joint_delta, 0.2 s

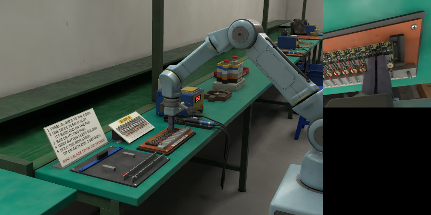R joints 10 43 6 88 -21 58 -18, 631 -66 34, 1 0 -100, 1 -100 0, 1. Torso joints 378. Base. Camera -7 1282 546, 43 -86 -28, -89 -45 1

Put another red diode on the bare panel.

R500504500502502492502499 B500500500
